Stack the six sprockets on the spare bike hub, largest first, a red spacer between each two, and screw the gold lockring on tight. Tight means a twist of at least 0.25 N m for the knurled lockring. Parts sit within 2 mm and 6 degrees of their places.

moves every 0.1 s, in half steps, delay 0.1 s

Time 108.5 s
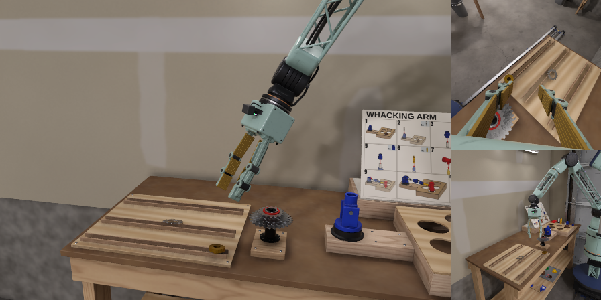C516 R501593482454585476455501589074e589439433

R431510526500468506500
R431510526499466508500
R433512527499466508500
R433514527498468506500
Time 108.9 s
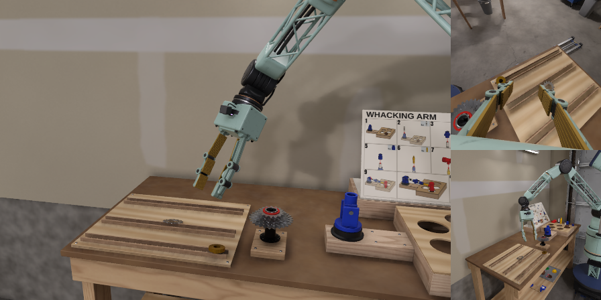C516 R487595489460584463433501574074e577454443

R431512526498468506500
R431518528498468506500
R433522527497466507500
R437530522497468507500
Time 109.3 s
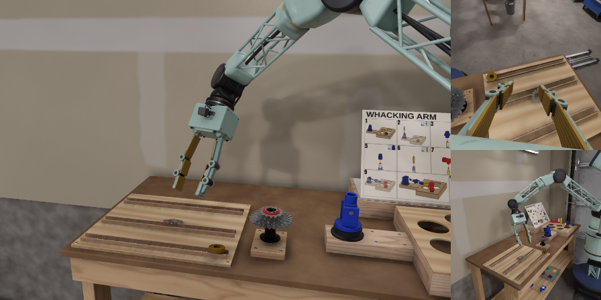C516 R472598495471583452416501554074e563475452

R444536521498468506500
R455540516498468506500
R465546512496470505500
R479546504496474505500
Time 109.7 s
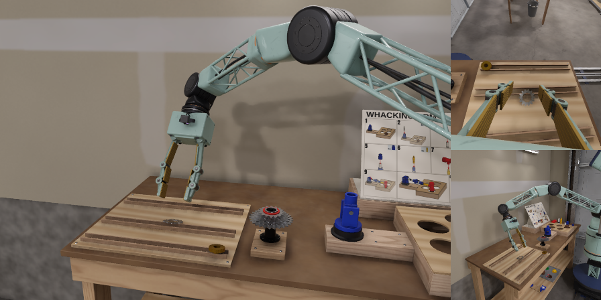C516 R463606498483582445405501531074e551501459

R490544503496480505500
R498534499499490504500
R500530500
R498518499499500502500
